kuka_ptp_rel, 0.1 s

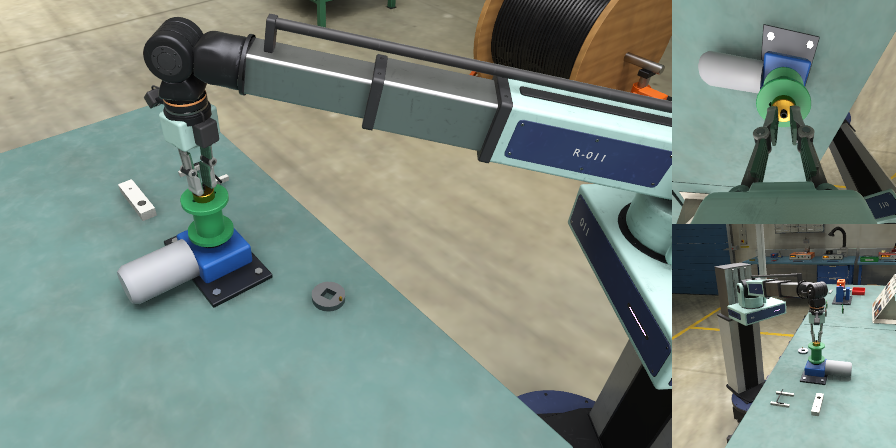R joints 10 100 148 154 0 -100 -147, 789 -129 184, 0 0 -100, -68 -73 0, 15. Torso joints 655. Base. Camera 602 641 755, -3 -75 -66, -100 5 0

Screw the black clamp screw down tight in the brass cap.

; hold
